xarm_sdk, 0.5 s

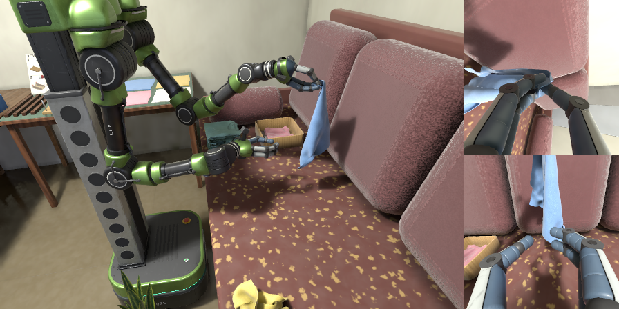R 563 -185 913, 99 11 -10, 11 -99 0, 26, tips 0 -22 145, 12 21 146, -12 22 146. L 708 -180 1127, 85 -39 -36, 14 -49 86, 0, tips 0 5 145, 12 -2 147, -12 1 146. Base. Camera 322 -1043 1454, 9 83 -55, 99 -14 -5
right.set_servo_cartesian([562.8, -184.8, 913.3, -179.9, -84.3, 6.4])
right.set_gripper_position(177)
right.move_thumb(0.0, -21.5, 144.7)
right.move_index(11.5, 21.3, 146.1)
right.move_middle(-11.5, 22.5, 145.8)
left.set_servo_cartesian([708.3, -180.0, 1127.3, 112.8, -21.3, 56.7])
left.set_gripper_position(0)
left.move_thumb(0.0, 4.5, 144.8)
left.move_index(11.5, -1.6, 147.1)
left.move_middle(-11.5, 0.9, 145.9)
base.move(0.0, 0.0, 0.0)

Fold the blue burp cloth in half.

right.set_servo_cartesian([593.9, -134.0, 927.8, -181.7, -85.8, -11.1])
right.set_gripper_position(203)
right.move_thumb(0.0, -24.5, 145.5)
right.move_index(11.5, 23.3, 147.1)
right.move_middle(-11.5, 22.5, 146.9)
left.set_servo_cartesian([707.1, -201.6, 1127.6, 115.1, -20.9, 55.8])
left.move_thumb(0.0, -21.2, 128.7)
left.move_index(11.5, 20.2, 134.6)
left.move_middle(-11.5, 19.8, 134.5)
base.move(0.1, 0.0, 0.0)
